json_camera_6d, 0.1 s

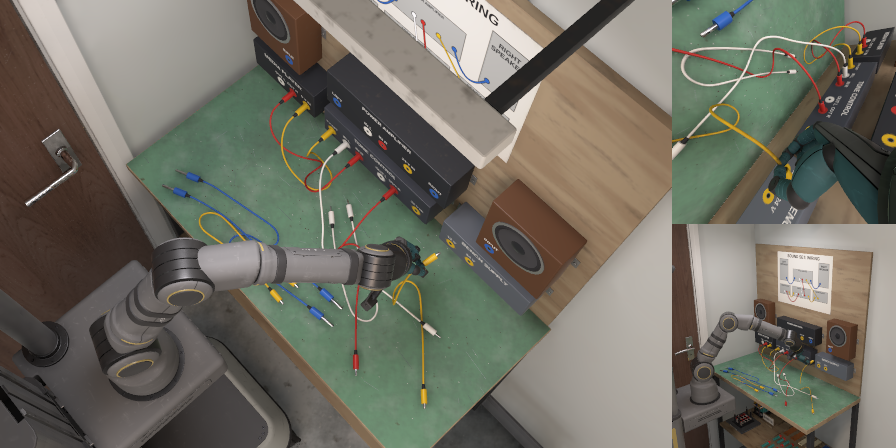R 164 77 1527, 72 36 59, -24 -67 71, 0, tips 14 30 91, 16 42 92, 6 38 52. Base. Camera 1593, 0 -39 -92
{"arm": {"position": [0.164, 0.077, 1.527], "rotation": [-0.649, 0.651, 0.394, -0.239, -0.666, 0.707], "gripper": 0.000, "thumb": [0.014, 0.030, 0.091], "index": [0.016, 0.042, 0.092], "middle": [0.006, 0.038, 0.052]}, "base": [0.000, 0.000, 0.000]}

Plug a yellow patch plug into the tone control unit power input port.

{"arm": {"position": [0.136, 0.050, 1.548], "rotation": [-0.560, 0.775, 0.294, -0.387, -0.559, 0.733], "gripper": 0.000, "thumb": [0.015, 0.040, 0.086], "index": [0.018, 0.033, 0.085], "middle": [0.006, 0.038, 0.052]}, "base": [0.000, 0.000, 0.000]}
